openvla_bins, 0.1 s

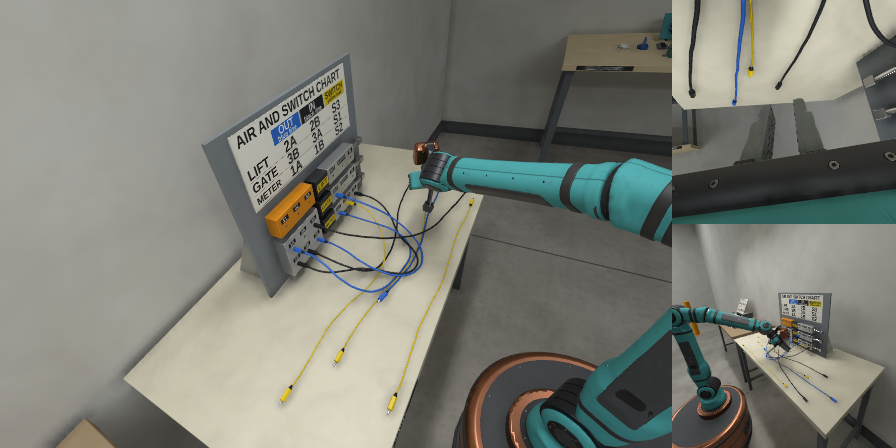R 277 -130 1030, 7 0 100, -99 11 7, 22. Camera 756, -13 -75 -65

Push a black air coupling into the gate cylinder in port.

146 122 136 130 141 139 50
